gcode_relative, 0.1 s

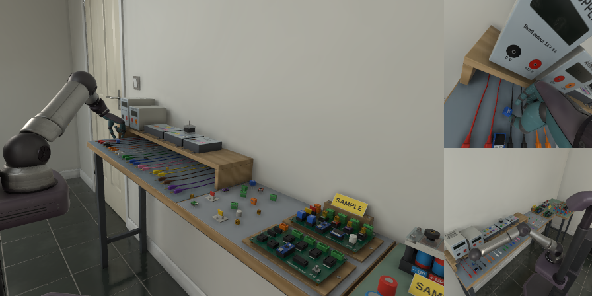R 514 491 44, 4 -1 -100, 94 -32 5, 13, tips 15 28 124, 15 67 126, 7 43 75, -10 40 66, -21 39 59. Base. Camera -25 -961 375, 65 72 -24, 75 -66 6

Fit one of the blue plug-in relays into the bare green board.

G91 G1 X0.2 Y1.9 Z-2.5
